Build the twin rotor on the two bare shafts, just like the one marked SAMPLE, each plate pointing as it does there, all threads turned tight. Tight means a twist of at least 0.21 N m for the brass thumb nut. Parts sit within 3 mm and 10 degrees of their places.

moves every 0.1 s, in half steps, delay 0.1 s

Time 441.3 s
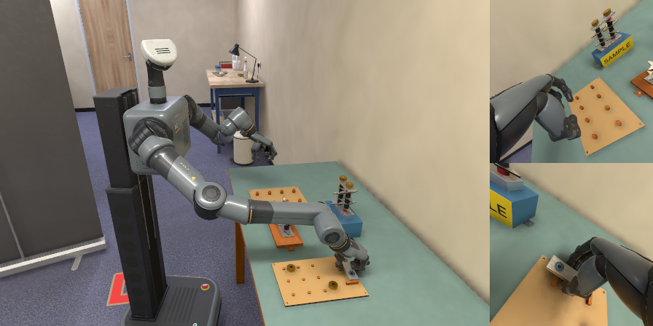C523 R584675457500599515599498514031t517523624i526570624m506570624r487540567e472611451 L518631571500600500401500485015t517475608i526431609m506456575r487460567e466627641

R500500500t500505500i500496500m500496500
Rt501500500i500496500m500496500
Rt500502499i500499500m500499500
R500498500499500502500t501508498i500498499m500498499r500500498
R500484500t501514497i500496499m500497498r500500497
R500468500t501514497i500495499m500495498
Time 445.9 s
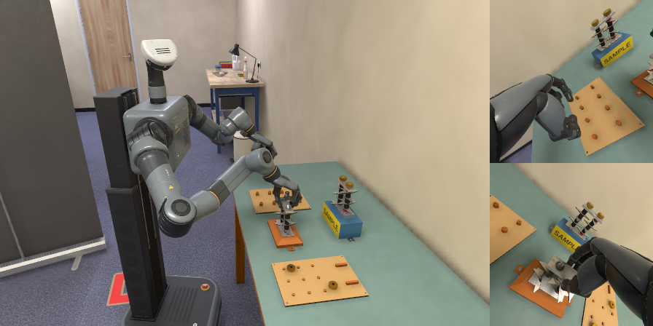C523 R536646508503600501598497517025t517526623i525568624m506568624r486542556e451614435 L519631571500600500401500485015t517475608i526431609m506456575r487460567e466627641

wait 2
Rt500507499i500497500m500497499
R500498500t500501500i500499500m500499500
Rt500499500i500501500m500501500
R500494500t500499500i500502500m500502500
R500468500t500498500i500502500m500502500
R500444497t500498500i500503500m500503500
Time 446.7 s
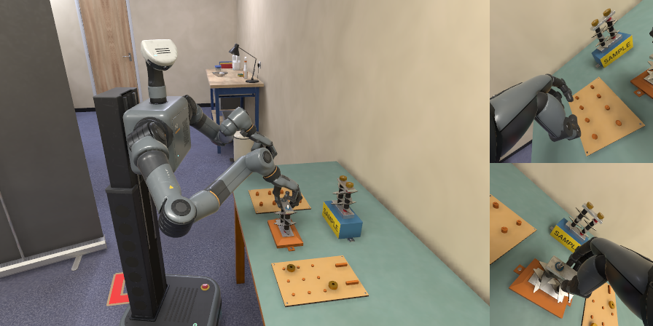C523 R536643508503600501598497517030t517524624i526570625m506570625r486542556e451613435 L518631571500600500401500485015t517475608i526431609m506456575r487460567e466627641

R499442479500490500500t500494500i500504500m500505500r500499503
R502454460500480500500t500495500r500498506
R501476452500472500500i500503500r500498508
R501494449499466502500
R502506447499464502500r500500504
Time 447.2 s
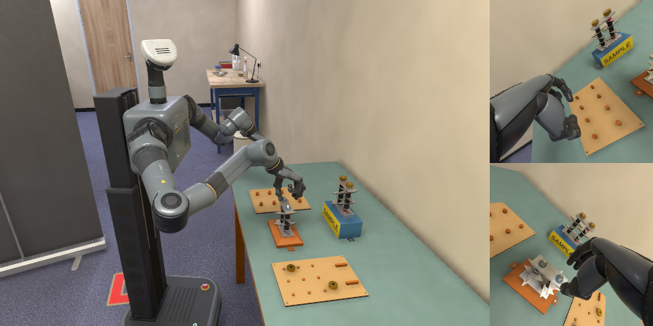C523 R536634498503600500593497537040t517519624i526575625m506575625r487540564e446604428 L518631571500600500401500485015t517475608i526431609m506456575r487460567e466627641

R502508450502464501500
R501514452502464501500r500500502
R501516452500464500500e483472486
R501520452499464502500
R503520453499464502500
